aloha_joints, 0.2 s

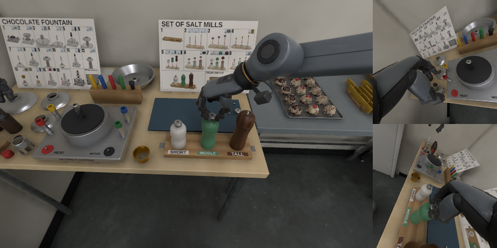R joints 119 76 -127 113 -37 30 133, 484 -74 1028, -1 1 -100, 38 93 1, 16, tips 17 30 124, 25 62 125, 6 63 125, -14 43 56. L joints 55 134 -57 117 -81 53 -142, 444 444 1105, 0 1 -100, -89 -46 0, 56, tips 17 -10 124, 27 -83 125, 6 -83 124, -13 -40 66. Torso joints 642. Base. Head 0 49. Camera 130 0 1394, 66 0 -75, 0 -100 0
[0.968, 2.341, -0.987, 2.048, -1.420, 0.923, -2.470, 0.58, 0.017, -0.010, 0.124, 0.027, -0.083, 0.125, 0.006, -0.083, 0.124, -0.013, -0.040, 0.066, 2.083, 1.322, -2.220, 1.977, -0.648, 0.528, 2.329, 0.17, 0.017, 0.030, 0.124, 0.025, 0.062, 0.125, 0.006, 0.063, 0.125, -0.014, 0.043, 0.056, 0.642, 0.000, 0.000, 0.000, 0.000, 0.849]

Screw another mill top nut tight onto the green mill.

[0.967, 2.339, -0.988, 2.047, -1.422, 0.922, -2.469, 0.58, 0.017, -0.010, 0.124, 0.027, -0.082, 0.125, 0.006, -0.083, 0.124, -0.013, -0.040, 0.066, 2.067, 1.306, -2.213, 1.967, -0.642, 0.521, 2.320, 0.02, 0.017, 0.031, 0.123, 0.025, 0.061, 0.125, 0.006, 0.063, 0.124, -0.013, 0.043, 0.056, 0.642, 0.000, 0.000, 0.000, -0.001, 0.849]
